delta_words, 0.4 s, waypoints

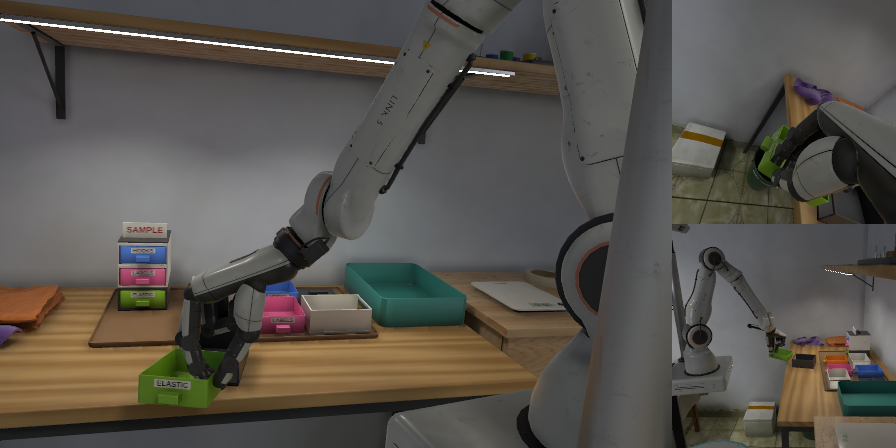R -145 336 677, -9 99 -10, -99 -9 7, 0, tips 21 58 176, 33 76 178, 9 76 178, -14 60 80, -31 59 72. Base. Camera 421, 1 17 99, 100 -7 0

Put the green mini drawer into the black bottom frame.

R right 7 down 26 away 5 tipaway 0t503528488i497486494m499485493r500500500l501500500
